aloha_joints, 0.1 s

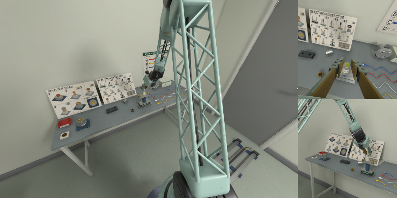R joints 22 34 116 113 19 44, 874 -230 236, 65 6 -75, 10 -99 0, 33. Torso joints 153. Base. Camera 56 168 776, 69 -39 -61, -49 -87 0
[0.384, 0.589, 2.030, 1.969, 0.337, 0.769, 0.19, 0.153, 0.000, 0.000, 0.000]

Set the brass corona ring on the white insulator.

[0.390, 0.573, 2.041, 1.953, 0.338, 0.781, 0.22, 0.153, 0.000, 0.000, 0.000]
